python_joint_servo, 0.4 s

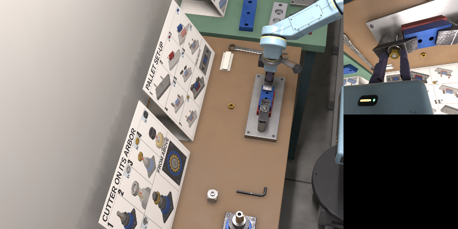R joints 3 12 19 111 -23 68 1, 460 90 113, 0 0 -100, 4 100 0, 29. Torso joints 444. Base. Camera 419 1350 1617, 19 -56 -81, -97 -22 -7
arm.servo_j([0.060, 0.203, 0.327, 1.942, -0.404, 1.186, 0.022])
arm.gripper.move(0.029)
torso.move(0.444)
base.move(0.000, 0.000, 0.000)

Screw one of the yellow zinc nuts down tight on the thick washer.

arm.servo_j([0.155, 0.184, 0.428, 1.975, -0.414, 1.174, -0.772])
